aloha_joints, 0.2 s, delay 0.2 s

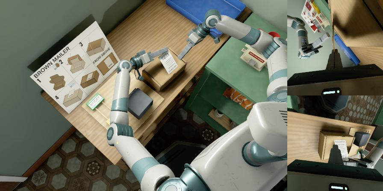R joints 41 53 -39 104 90 -81 26, 577 -255 983, 4 55 -84, -18 83 53, 0. L joints 47 5 -51 64 111 -54 -15, 656 -207 998, -6 -98 -18, 48 13 -87, 0. Torso joints 814. Base. Camera 187 300 2069, 28 -22 -93, -60 -80 1
[0.818, 0.089, -0.896, 1.124, 1.941, -0.939, -0.267, 0.00, 0.712, 0.920, -0.682, 1.814, 1.574, -1.419, 0.462, 0.00, 0.814, 0.000, 0.000, 0.000]

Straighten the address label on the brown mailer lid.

[0.817, 0.054, -0.874, 1.012, 1.983, -0.992, -0.289, 0.00, 0.708, 0.936, -0.673, 1.837, 1.592, -1.424, 0.477, 0.00, 0.814, 0.000, 0.000, 0.000]
